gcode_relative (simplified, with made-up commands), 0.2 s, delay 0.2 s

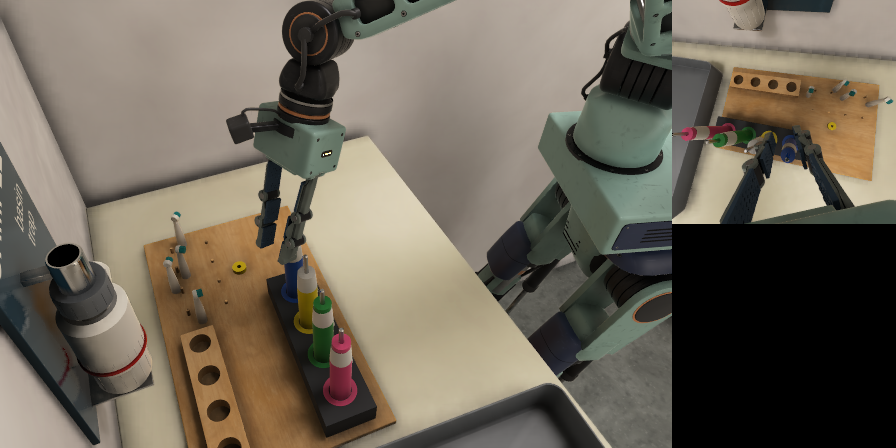R 583 159 180, 24 22 -94, 66 -75 -1, 32. Base. Camera 557 667 721, -7 -70 -71, -99 10 0

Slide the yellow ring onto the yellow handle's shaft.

G91 G1 X22.0 Y-21.4 Z-24.8 A0.7 B-1.1 C-5.6 S32.5
